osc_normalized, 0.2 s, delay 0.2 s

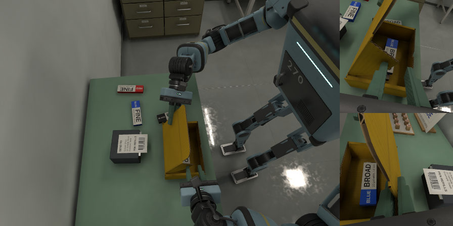R 550 -40 146, 36 77 -53, 91 -14 40, 6. L 528 152 149, -14 -80 -58, -98 18 0, 28. Base. Camera 644 282 837, -12 -46 -88, -97 26 0

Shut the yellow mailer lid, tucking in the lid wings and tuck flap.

[-0.097, 0.018, -0.043, -0.036, -0.220, 0.001, 1.00, -0.087, 0.015, -0.083, 0.000, 0.000, 0.000, 0.49, 0.000, 0.000, 0.000]
